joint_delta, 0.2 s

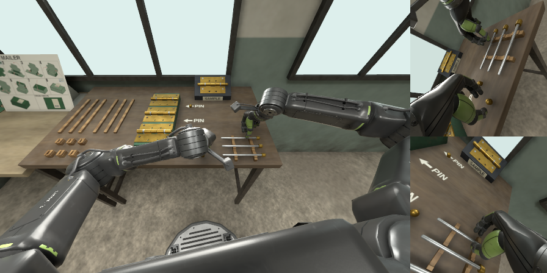R joints 88 63 -94 118 61 -75 70, 458 -264 870, -17 3 -98, 97 -17 -18, 22, tips 15 28 124, 23 65 125, 6 65 125, -10 40 66, -21 39 59. L joints 62 11 -75 117 29 -98 45, 401 -61 868, 17 20 -96, -77 64 0, 31, tips 15 -24 124, 23 -70 126, 6 -70 126, -10 -41 66, -22 -39 60. Torso joints 354. Base. Head -10 50. Camera 98 -17 1319, 63 -11 -77, -18 -98 0

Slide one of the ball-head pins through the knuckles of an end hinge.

R500501500501500500500499t500500500i500500500r500500500l501500500 L494502497497494507501499t500500500i500500500m500500499r500500500l500500500 B500500500
